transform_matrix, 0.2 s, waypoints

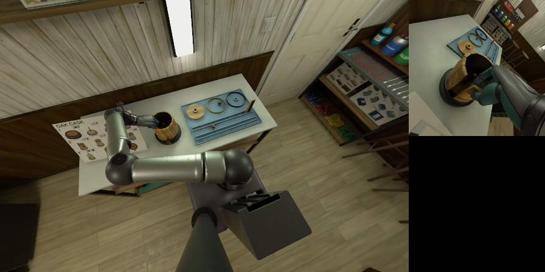R 517 291 171, 1 -4 -100, 9 -100 4, 7, tips 15 36 125, 24 56 126, 6 58 126, -10 43 57, -22 42 51. Base. Camera 0 136 918, 41 -15 -90, -35 -94 0
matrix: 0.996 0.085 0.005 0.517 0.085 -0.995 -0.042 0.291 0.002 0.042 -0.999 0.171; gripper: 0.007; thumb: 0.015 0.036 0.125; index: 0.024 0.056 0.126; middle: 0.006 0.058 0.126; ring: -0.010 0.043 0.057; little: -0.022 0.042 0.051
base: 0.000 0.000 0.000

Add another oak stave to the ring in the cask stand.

matrix: 0.996 0.085 0.005 0.516 0.085 -0.995 -0.042 0.291 0.002 0.043 -0.999 0.171; gripper: 0.000; thumb: 0.017 0.047 0.121; index: 0.022 0.049 0.123; middle: 0.005 0.055 0.124; little: -0.021 0.042 0.051
